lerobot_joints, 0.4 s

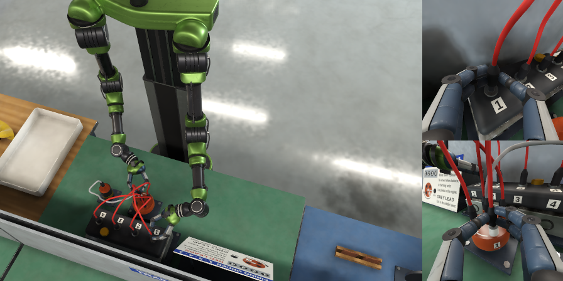R joints -26 -13 78 106 -45 -25, 466 56 134, 87 47 -13, 48 -88 2, 8, tips 0 -14 145, 12 11 146, -12 12 146. L joints 21 14 67 74 -89 4, 662 225 195, 82 -45 -34, -48 -88 -1, 15, tips 0 17 144, 12 -16 147, -12 -15 146. Torso joints 824. Base. Camera 1087 631 1852, -50 -16 -85, -31 95 0
{"right_j1.pos": -25.8, "right_j2.pos": -12.7, "right_j3.pos": 78.1, "right_j4.pos": 106.3, "right_j5.pos": -45.0, "right_j6.pos": -24.8, "right_grip.pos": 6, "right_thumb_x.pos": 0.0, "right_thumb_y.pos": -13.7, "right_thumb_z.pos": 144.7, "right_index_x.pos": 11.5, "right_index_y.pos": 11.3, "right_index_z.pos": 145.7, "right_middle_x.pos": -11.5, "right_middle_y.pos": 11.9, "right_middle_z.pos": 145.6, "left_j1.pos": 21.1, "left_j2.pos": 14.4, "left_j3.pos": 66.7, "left_j4.pos": 74.3, "left_j5.pos": -89.2, "left_j6.pos": 3.9, "left_grip.pos": 12, "left_thumb_x.pos": 0.0, "left_thumb_y.pos": 16.8, "left_thumb_z.pos": 144.4, "left_index_x.pos": 11.5, "left_index_y.pos": -15.6, "left_index_z.pos": 146.7, "left_middle_x.pos": -11.5, "left_middle_y.pos": -14.8, "left_middle_z.pos": 145.7, "t1.pos": 824.0, "forward.pos": 0.0, "left.pos": 0.0, "turn_left.pos": 0.0}

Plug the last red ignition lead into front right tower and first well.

{"right_j1.pos": -25.7, "right_j2.pos": -11.3, "right_j3.pos": 74.1, "right_j4.pos": 108.3, "right_j5.pos": -45.6, "right_j6.pos": -27.7, "right_grip.pos": 0, "right_thumb_x.pos": 0.0, "right_thumb_y.pos": 10.5, "right_thumb_z.pos": 132.7, "right_index_x.pos": 11.5, "right_index_y.pos": -13.2, "right_index_z.pos": 132.1, "right_middle_x.pos": -11.5, "right_middle_y.pos": -8.8, "right_middle_z.pos": 135.6, "left_j1.pos": 21.0, "left_j2.pos": 16.5, "left_j3.pos": 58.7, "left_j4.pos": 74.4, "left_j5.pos": -87.5, "left_j6.pos": -1.6, "left_grip.pos": 0, "left_thumb_x.pos": 0.0, "left_thumb_y.pos": -7.3, "left_thumb_z.pos": 132.8, "left_index_x.pos": 11.5, "left_index_y.pos": 7.4, "left_index_z.pos": 136.1, "left_middle_x.pos": -11.5, "left_middle_y.pos": 4.7, "left_middle_z.pos": 137.2, "t1.pos": 823.2, "forward.pos": -0.1, "left.pos": 0.0, "turn_left.pos": 0.0}
